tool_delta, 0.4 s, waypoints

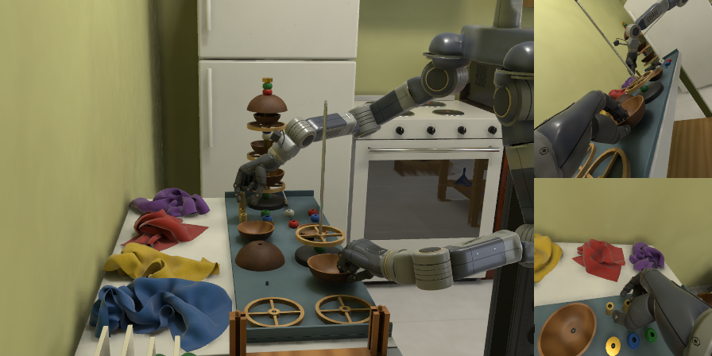R -48 511 1531, -18 91 -38, -91 0 41, 17, tips 15 24 124, 15 69 125, 7 43 75, -10 40 66, -22 40 59. L 186 551 1143, -37 81 46, 50 59 -63, 1, tips 15 -40 124, 24 -55 126, 6 -56 125, -10 -40 61, -21 -40 55. Base. Camera 601, 0 28 96, 100 -1 0

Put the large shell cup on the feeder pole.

R500500500t500500500i500501500m500500500r500500500l500500500 L496454432500505506499t502482493i498509497m499509496r500499497l500499497
